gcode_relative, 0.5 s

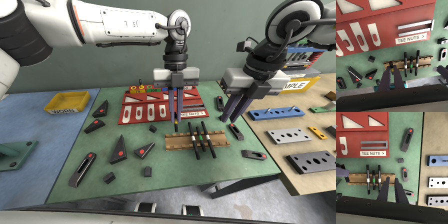R 400 -190 96, 0 0 -100, 0 -100 0, 18. L 401 -10 83, -34 -5 -94, 13 -99 1, 11. Base. Head 3 48. Camera 149 4 393, 67 3 -74, 5 -100 0

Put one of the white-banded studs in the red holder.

T1 G91 G1 X-23.0 Y64.2 Z-25.8 A-0.2 B19.9 C4.3 S17.9
T2 G91 G1 X79.8 Y88.3 Z14.1 A4.6 B-30.6 C0.0 S0.0
